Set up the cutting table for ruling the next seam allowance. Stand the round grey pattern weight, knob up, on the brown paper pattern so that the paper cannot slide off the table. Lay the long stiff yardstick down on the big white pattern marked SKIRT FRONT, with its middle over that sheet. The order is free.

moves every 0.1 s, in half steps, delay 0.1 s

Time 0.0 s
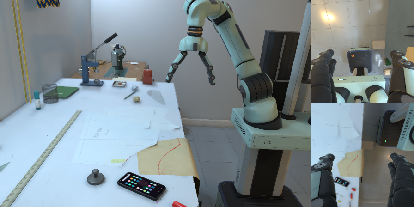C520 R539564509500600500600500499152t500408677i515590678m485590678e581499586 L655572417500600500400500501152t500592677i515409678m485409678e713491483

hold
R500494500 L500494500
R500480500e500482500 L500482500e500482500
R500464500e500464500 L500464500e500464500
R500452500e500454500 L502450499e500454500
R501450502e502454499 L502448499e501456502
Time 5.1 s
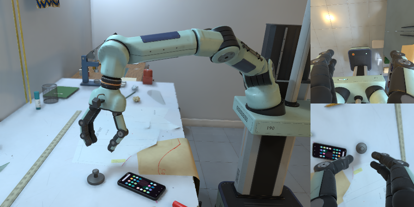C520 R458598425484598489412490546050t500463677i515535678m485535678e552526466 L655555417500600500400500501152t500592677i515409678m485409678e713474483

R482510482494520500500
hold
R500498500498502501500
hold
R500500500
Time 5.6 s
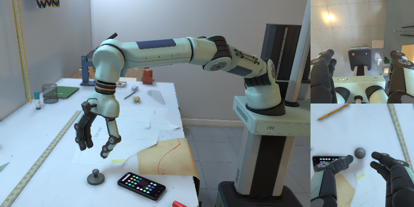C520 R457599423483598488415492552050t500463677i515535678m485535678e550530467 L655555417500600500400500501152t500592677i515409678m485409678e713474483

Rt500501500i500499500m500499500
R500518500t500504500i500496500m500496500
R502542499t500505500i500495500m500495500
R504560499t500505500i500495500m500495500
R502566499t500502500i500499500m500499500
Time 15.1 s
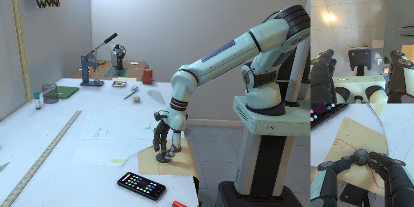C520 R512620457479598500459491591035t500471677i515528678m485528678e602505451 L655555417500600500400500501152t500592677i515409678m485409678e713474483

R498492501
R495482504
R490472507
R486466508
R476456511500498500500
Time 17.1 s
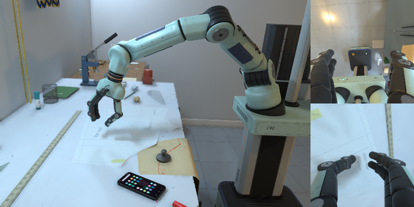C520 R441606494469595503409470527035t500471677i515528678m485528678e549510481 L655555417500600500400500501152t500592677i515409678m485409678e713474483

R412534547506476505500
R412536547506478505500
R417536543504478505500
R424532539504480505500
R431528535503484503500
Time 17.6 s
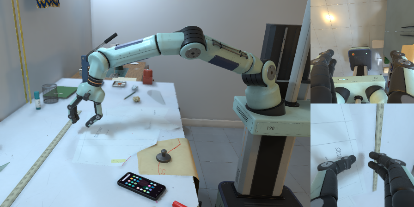C520 R421614504467594501406467508035t500471677i515528678m485528678e531529496 L655555417500600500400500501152t500592677i515409678m485409678e713474483

R442526530503486503500
R456522521501488504500
R478512509
hold
hold
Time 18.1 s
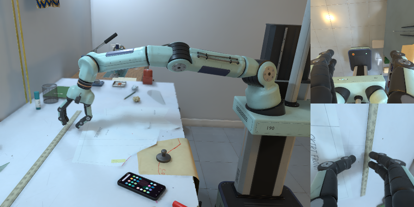C520 R412618509465594500406465500035t500471677i515528678m485528678e524541506 L655555417500600500400500501152t500592677i515409678m485409678e713474483

hold
R500500500
R500500500t500505500i500508500m500508500
Rt500520496i500514500m500514500
Rt500522494i500514500m500514500
Rt500521493i500511500m500510500
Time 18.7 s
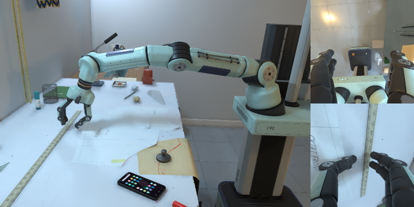C520 R411618509465594500406465500033t500482675i515537678m485537678e524541506 L655555417500600500400500501152t500592677i515409678m485409678e713474483

Rt500518493
Ri500503500
hold
Rt500503499
hold
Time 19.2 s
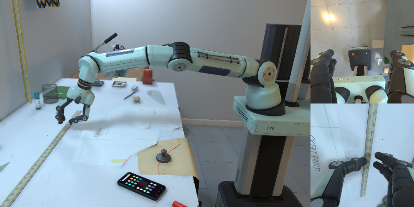C520 R412618509465594500406465500018t500504667i515544678m485544678e524541506 L655555417500600500400500501152t500592677i515409678m485409678e713474483

hold
R490514501500502500500
R482528503
R485534505499502498500
R490526501
R496518499
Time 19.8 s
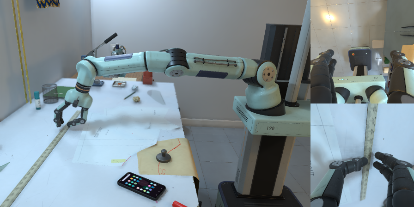C520 R409624509466594501406466501018t500504667i515545678m485544678e521551512 L655555417500600500400500501152t500592677i515409678m485409678e713474483

R498514501
hold
R500502500
Rt500499501
Rt500500501
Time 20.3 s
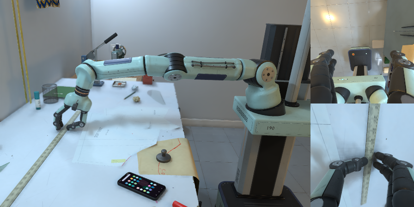C520 R408626509466594500406466502018t500504667i515545678m485544678e521553513 L655555417500600500400500501152t500592677i515409678m485409678e713474483

Rt500498502i500490500m500489500
Rt500497504i500488501m500488501
Rt500495505i500488501m500488501
Rt500494505i500487500m500488500
Rt500492505i500487499m500487499
Rt500491505i500487499m500486499
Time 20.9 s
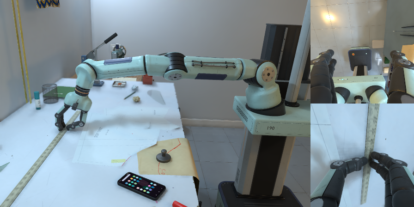C520 R408625509465594500406465501006t500503670i515531679m485531679e521552513 L655555417500600500400500501152t500592677i515409678m485409678e713474483

Rt500492504i500485498m500486498
Rt500493502
Rt500496501
Rt500500499
Rt500504498i500490497
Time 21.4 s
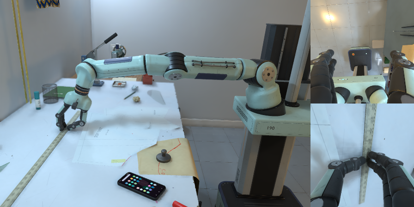C520 R408625509465594500406465502005t500498670i515526680m485526680e521552513 L655555417500600500400500501152t500592677i515409678m485409678e713474483

Rt500508497
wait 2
R502506499
R502500499
R500494500502500499500
R500490500502500501500
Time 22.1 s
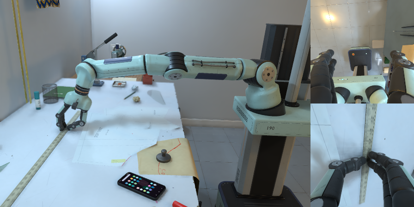C520 R408625509465594501406465502005t500499671i515526680m485526680e521552512 L655555417500600500400500501152t500592677i515409678m485409678e713474483

R502484499503500503500
R502480499503500503500
R502482499
R500484500502500501500
R500490500
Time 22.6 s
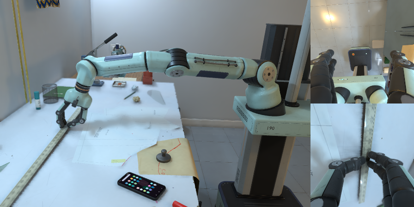C520 R408621509464593503407464501005t500499672i515526680m485526680e522547509 L655555417500600500400500501152t500592677i515409678m485409678e713474483

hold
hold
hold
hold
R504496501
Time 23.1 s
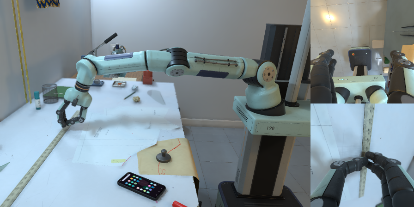C520 R408620509463593503407463501000t500505668i515517678m485517678e522547509 L655555417500600500400500501152t500592677i515409678m485409678e713474483

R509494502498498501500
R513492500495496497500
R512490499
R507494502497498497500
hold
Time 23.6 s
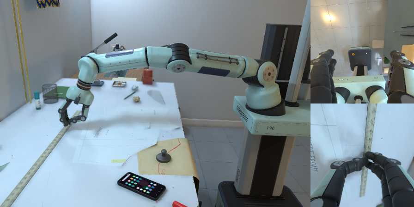C520 R411619509465594500406465500000t500505668i515517678m485517678e523542508 L655555417500600500400500501152t500592677i515409678m485409678e713474483

hold
hold
Ri500512500m500512500
hold
Ri500513501m500512501
Ri500514501m500514501
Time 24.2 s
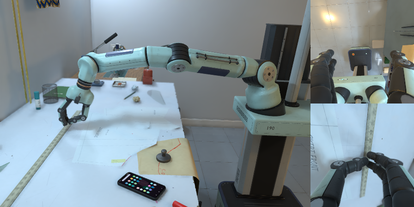C520 R411619510465594500406465500000t500506667i515526678m485527678e523543508 L655555417500600500400500501152t500592677i515409678m485409678e713474483

Ri500514500m500514500
Ri500514500m500513500
hold
Rm500505500
hold
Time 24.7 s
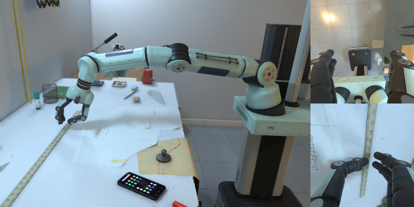C520 R411619510465594500406465500016t500506667i515544678m485544678e523543508 L655555417500600500400500501152t500592677i515409678m485409678e713474483

hold
hold
R494514500502502499500
R487526500
R488534501
R492526502
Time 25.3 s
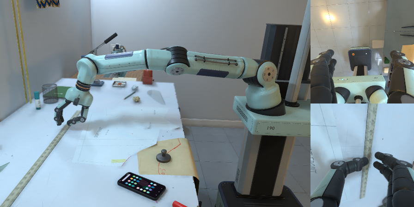C520 R409622509466594501406466500016t500506667i515545678m485545678e521550511 L655555417500600500400500501152t500592677i515409678m485409678e713474483

R496518501498500501500
R498512501
R500508500
hold
R500502500
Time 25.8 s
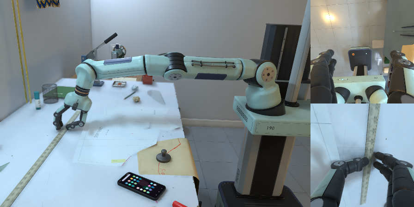C520 R408626510466594500406466500015t500508666i515545678m485545678e521552513 L655555417500600500400500501152t500592677i515409678m485409678e713474483

hold
hold
Ri500490500m500490500
Ri500487501m500487501
Ri500487501m500487501
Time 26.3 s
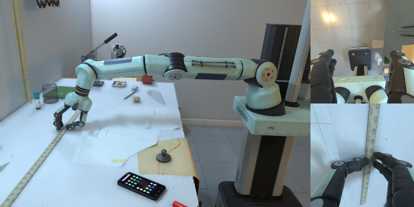C520 R408626510466594500406466500006t500508666i515536679m485536679e521552513 L655555417500600500400500501152t500592677i515409678m485409678e713474483

Rt500501500i500487500m500487500
Rt500503499i500486499m500486499
Ri500486498m500485498
Ri500485497m500485497
Ri500485497m500484496
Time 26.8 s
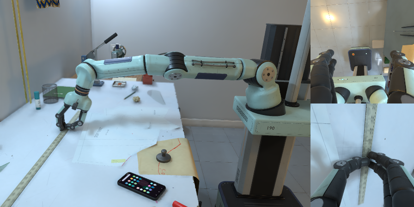C520 R408625510465594500406465500000t500510666i515523678m485523678e521552513 L655555417500600500400500501152t500592677i515409678m485409678e713474483

Ri500485497m500484496
Ri500486497
hold
hold
R504500499
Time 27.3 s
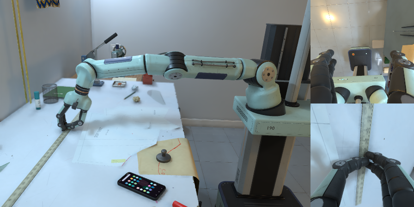C520 R408625510464593500407464500000t500509667i515516678m485516678e521552513 L655555417500600500400500501152t500592677i515409678m485409678e713474483

R505490496500500500500
R508482485i500508501m500506501
R513478467i500507501
R517480451502502499500i500506500
R518486442e515486452
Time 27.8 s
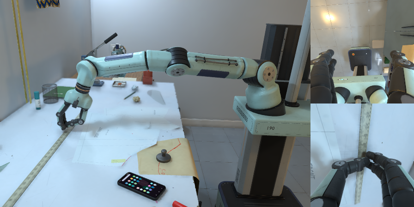C520 R410621504464593500407464501000t500510666i515520678m485519678e523545506 L655555417500600500400500501152t500592677i515409678m485409678e713474483

R518488441
R518490447499502498500
R513492461
R510494470
R506496484
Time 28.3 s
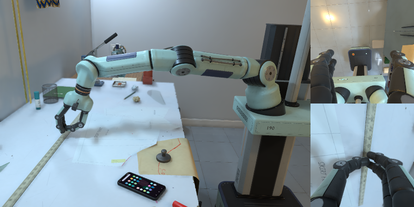C520 R414619491465594501406465502000t500509667i515521678m485521678e526543497 L655555417500600500400500501152t500592677i515409678m485409678e713474483

hold
hold
R500500500
Ri500512500m500511499
Ri500513500m500512500
Ri500513500m500512500
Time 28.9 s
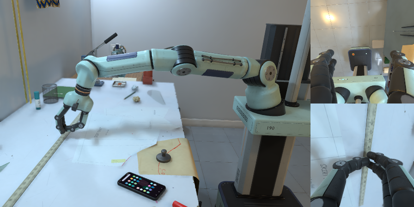C520 R414619490465594501406465502000t500510666i515526678m485525678e527543497 L655555417500600500400500501152t500592677i515409678m485409678e713474483

Ri500514500m500514500
Ri500512500m500513500
hold
hold
hold
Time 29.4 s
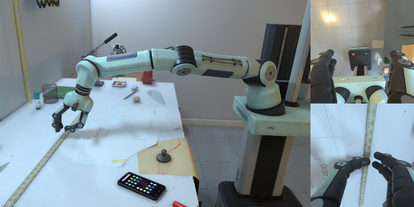C520 R414619490465594501406465502011t500510666i515543678m485543678e527543497 L655555417500600500400500501152t500592677i515409678m485409678e713474483

hold
Rm500501500
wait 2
Rt500492501
Rt500488503
Rt500488503
Rt500492501
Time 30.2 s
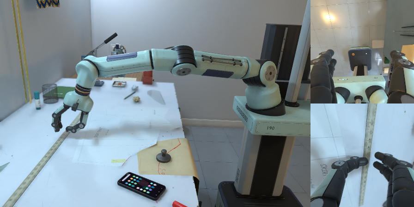C520 R414619490465594501406465502021t500500668i515544678m485544678e527543497 L655555417500600500400500501152t500592677i515409678m485409678e713474483

hold
Rt500498499
Rt500491507
Rt500492508
Rt500493507
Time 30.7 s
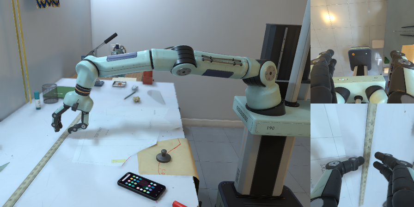C520 R414619490465594501406465502031t500491674i515544678m485544678e527543497 L655555417500600500400500501152t500592677i515409678m485409678e713474483

hold
hold
hold
Rt500516491
hold
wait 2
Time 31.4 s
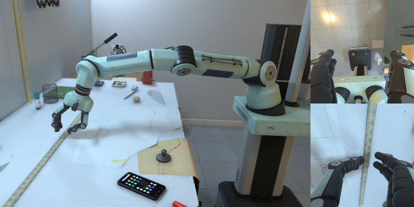C520 R414619490465594501406465502020t500502669i515544678m485544678e527543497 L655555417500600500400500501152t500592677i515409678m485409678e713474483

hold
hold
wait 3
R494514500
R487528500500502500500
R490534501
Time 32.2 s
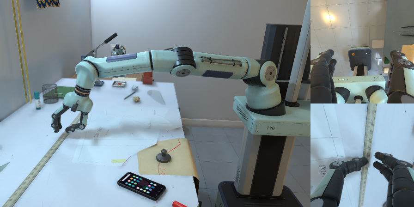C520 R413621490465594501406465502018t500504668i515544678m485544678e525547499 L655555417500600500400500501152t500592677i515409678m485409678e713474483

R494526502
R498518501500500500500
R498512501
R498508501
hold
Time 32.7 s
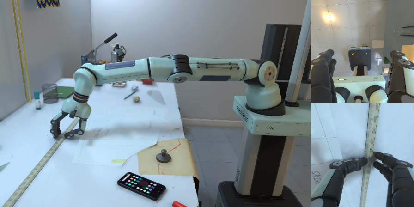C520 R412626490466594501406466503017t500505667i515544678m485544678e524552501 L655555417500600500400500501152t500592677i515409678m485409678e713474483

Rt500499501
Rt500498502
Rt500496503i500488500m500488500
Rt500494505i500488501m500488501
Rt500493506i500488501m500488501
Rt500492506i500488500m500487500
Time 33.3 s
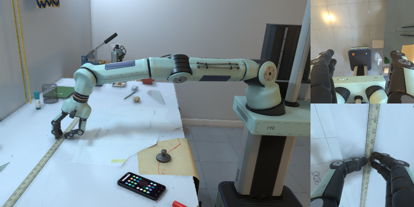C520 R412626490465594501406465503008t500503669i515534679m485534679e524552501 L655555417500600500400500501152t500592677i515409678m485409678e713474483

Rt500491505i500487499m500487499
Ri500486498m500486498
Rt500492503i500486497m500486497
Rt500495501i500487497
Rt500498500
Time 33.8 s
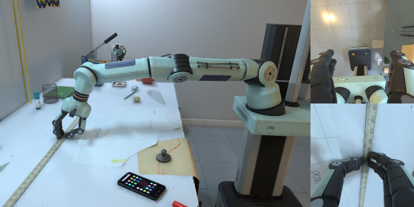C520 R412625490465594501406465503006t500499671i515527680m485526680e524552501 L655555417500600500400500501152t500592677i515409678m485409678e713474483

Rt500502499
Rt500507498
Rt500508498
hold
R502510499
R502506499
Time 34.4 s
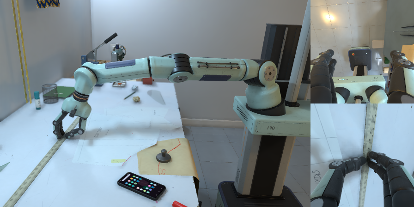C520 R412625490465594501406465503005t500500671i515527680m485527680e524551501 L655555417500600500400500501152t500592677i515409678m485409678e713474483

R502502499
R500496500502500499500
R500490500502500501500
R500486500502500501500
R501482498503500503500t500508496
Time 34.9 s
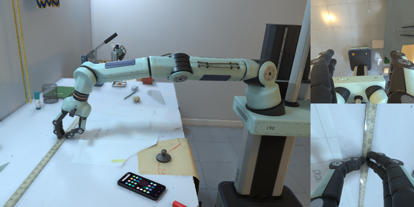C520 R412623490465594503407465503005t500498672i515526680m485526680e524550500 L655555417500600500400500501152t500592677i515409678m485409678e713474483

R500480500
R502482499502498501500
R502490499
R502496499502500501500
R500498500
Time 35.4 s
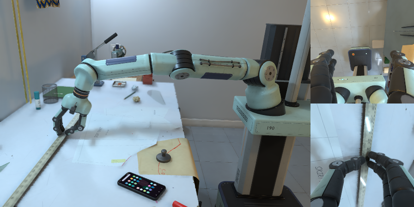C520 R412621490463593504407463502005t500498673i515526680m485525680e526547498 L655555417500600500400500501152t500592677i515409678m485409678e713474483

hold
hold
R501498516
R503498532
R503498547
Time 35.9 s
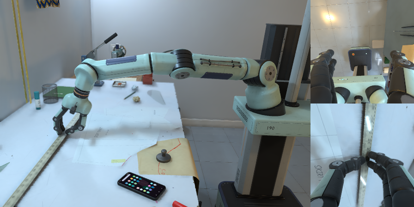C520 R412620495463593505407463502005t500498673i515525680m485525680e526545498 L655555417500600500400500501152t500592677i515409678m485409678e713474483

R502498558
R503498574
R503498589
R506498596e495478526
R507498596
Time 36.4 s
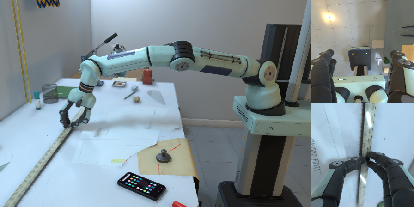C520 R413620514463593504407463502005t500498673i515525680m485525680e525538503 L655555417500600500400500501152t500592677i515409678m485409678e713474483

R511498595
R518498589
R538498566499498498500
R557498537501496498500
R574496518502496499500
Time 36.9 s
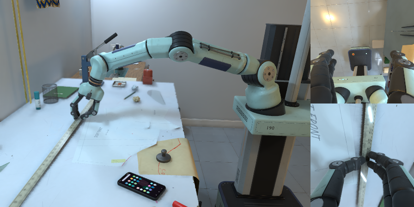C520 R422621534464593504407464500005t500498673i515525680m485525680e527527508 L655555417500600500400500501152t500592677i515409678m485409678e713474483

R585496506501494498500
R592498502501494498500
R594500501501494498500e542426494
R592500500501494496500e539434499
R584498500501494496500e535444506
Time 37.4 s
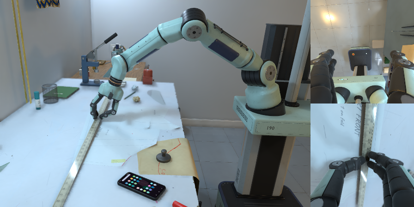C520 R444620534464593502407464496005t500498673i515525680m485525680e538506506 L655555417500600500400500501152t500592677i515409678m485409678e713474483

R570500502e528454510
R554506501499496496500e520468513
R538510501497496497500e510482514
R525516501
R513516502498500499500
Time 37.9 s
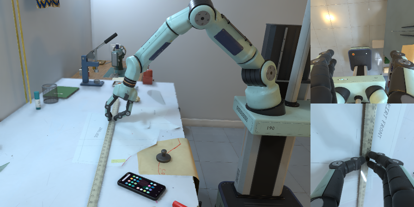C520 R457623535466594500406466493005t500498673i515525680m485525680e543498510 L655555417500600500400500501152t500592677i515409678m485409678e713474483

R506514498
R502510501498498499500
hold
R500506500
R499506498500500500500
